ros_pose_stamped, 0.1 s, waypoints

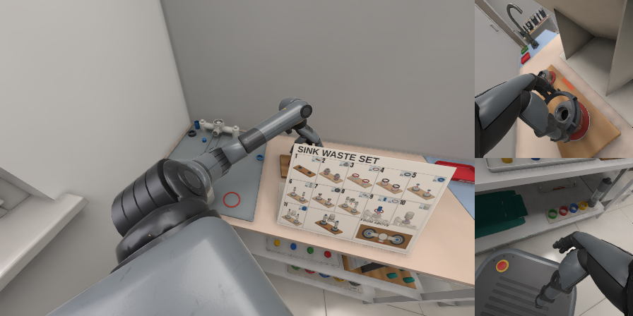R 191 -66 437, -37 37 -85, 90 -9 -43, 96, tips 17 -13 122, 29 106 123, 6 107 125, -18 107 121. L 636 301 931, 0 0 -100, -63 78 0, 81, tips 16 3 124, 28 -94 125, 6 -95 125, -13 -42 57. Base. Head 54 46. Camera 98 65 1419, 41 56 -72, 81 -59 0
right_pose: {position: {x: 0.1906, y: -0.0658, z: 0.4368}, orientation: {x: -0.737, y: -0.618, z: 0.023, w: 0.272}}
right_gripper: {position: 0.0960}
right_thumb: {thumb_x: 0.0169, thumb_y: -0.0127, thumb_z: 0.1219}
right_index: {index_x: 0.0291, index_y: 0.1060, index_z: 0.1235}
right_middle: {middle_x: 0.0056, middle_y: 0.1071, middle_z: 0.1246}
right_ring: {ring_x: -0.0180, ring_y: 0.1069, ring_z: 0.1210}
left_pose: {position: {x: 0.6357, y: 0.3012, z: 0.9307}, orientation: {x: 0.335, y: -0.942, z: 0.000, w: 0.002}}
left_gripper: {position: 0.0809}
left_thumb: {thumb_x: 0.0163, thumb_y: 0.0029, thumb_z: 0.1240}
left_index: {index_x: 0.0279, index_y: -0.0942, index_z: 0.1245}
left_middle: {middle_x: 0.0056, middle_y: -0.0948, middle_z: 0.1246}
left_ring: {ring_x: -0.0135, ring_y: -0.0421, ring_z: 0.0568}
base: {forward: 0.0000, left: 0.0000, turn_left: 0.000}
head: {pan: 0.943, tilt: 0.800}

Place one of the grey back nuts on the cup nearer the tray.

right_pose: {position: {x: 0.1904, y: -0.0656, z: 0.4370}, orientation: {x: -0.737, y: -0.618, z: 0.022, w: 0.272}}
right_thumb: {thumb_x: 0.0168, thumb_y: -0.0127, thumb_z: 0.1219}
right_index: {index_x: 0.0291, index_y: 0.1059, index_z: 0.1235}
right_middle: {middle_x: 0.0056, middle_y: 0.1070, middle_z: 0.1246}
right_ring: {ring_x: -0.0180, ring_y: 0.1068, ring_z: 0.1211}
left_pose: {position: {x: 0.6381, y: 0.3003, z: 0.9224}, orientation: {x: 0.335, y: -0.942, z: 0.002, w: -0.002}}
left_gripper: {position: 0.0662}
left_thumb: {thumb_x: 0.0213, thumb_y: -0.0482, thumb_z: 0.1179}
left_index: {index_x: 0.0259, index_y: -0.0666, index_z: 0.1235}
left_middle: {middle_x: 0.0056, middle_y: -0.0703, middle_z: 0.1211}
left_ring: {ring_x: -0.0133, ring_y: -0.0418, ring_z: 0.0570}
base: {forward: 0.0000, left: 0.0000, turn_left: 0.001}
head: {pan: 0.940, tilt: 0.799}
